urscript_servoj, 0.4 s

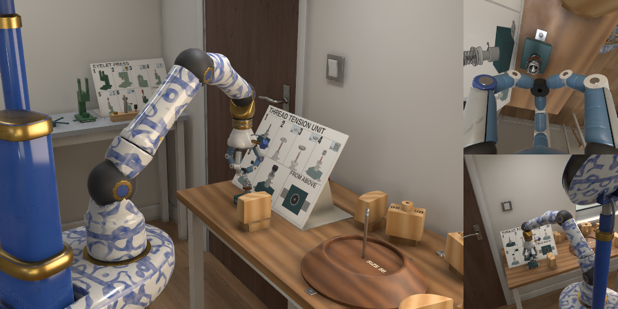R joints 17 39 27 84 -19 61 -127, 588 13 110, 1 1 -100, -79 62 0, 21, tips 0 -19 132, 16 8 132, -16 9 132. Torso joints 487. Base. Camera -723 -926 719, 76 57 -32, 60 -80 0
servoj([0.2924, 0.6887, 0.4773, 1.4649, -0.3333, 1.0639, -2.2216])
rq_move(217)
set_thumb([0.000, -0.019, 0.132])
set_index([0.016, 0.008, 0.132])
set_middle([-0.016, 0.009, 0.132])
set_torso([0.487])
set_base([0.000, 0.000, 0.0000])

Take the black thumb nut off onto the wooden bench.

servoj([0.1229, 0.5982, 0.2988, 1.5760, -0.1895, 0.9979, -1.3992])
rq_move(244)
set_thumb([0.000, -0.015, 0.130])
set_index([0.009, 0.004, 0.127])
set_middle([-0.010, 0.006, 0.129])
